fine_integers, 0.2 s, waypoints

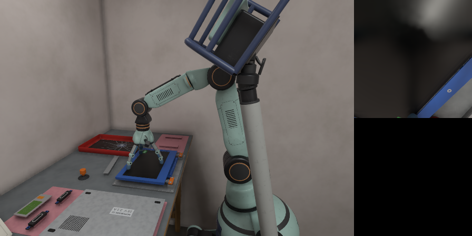R 401 -8 19, 0 -1 -100, 100 1 0, 142, tips 0 -83 146, 76 43 145, -74 42 145. Base. Camera 123 760 435, 16 -95 -26, -99 -17 2
40140,-770,1918,22097,22212,-60,14210,0,-8259,14630,7557,4348,14462,-7373,4199,14546,0,0,0

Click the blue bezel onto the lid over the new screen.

40137,-772,1965,22177,22210,-152,12950,0,-7429,14820,5615,3246,15159,-5530,3201,15144,-2,-3,-1
